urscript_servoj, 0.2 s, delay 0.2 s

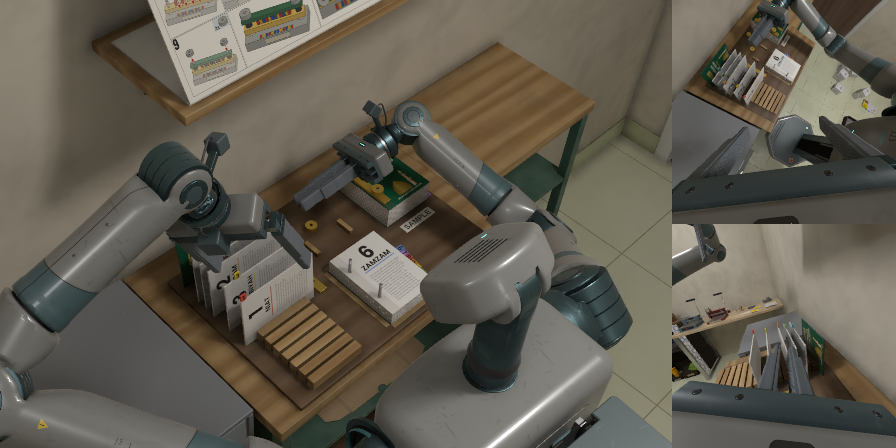R joints 39 38 -21 84 -64 80 -43, 648 -193 168, 6 97 -25, 92 -15 -37, 13. L joints 108 42 -65 121 125 -86 41, 416 85 418, -4 -45 -89, -74 -59 33, 128. Torso joints 732. Base. Camera -319 632 1512, 49 -46 -74, -65 -76 5
servoj([0.6812, 0.6660, -0.3674, 1.4732, -1.1154, 1.3950, -0.7536]) # right
rq_move(228) # right
servoj([1.8880, 0.7344, -1.1363, 2.1136, 2.1896, -1.5035, 0.7166]) # left
rq_move(0) # left
set_torso([0.732])
set_base([0.000, 0.000, 0.0000])

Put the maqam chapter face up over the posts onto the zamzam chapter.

servoj([0.9554, 0.5276, -0.5579, 1.1769, -1.3125, 1.6072, -1.1395]) # right
servoj([1.8885, 0.7350, -1.1352, 2.1155, 2.1914, -1.5022, 0.7181]) # left
set_base([0.000, 0.000, 0.0002])
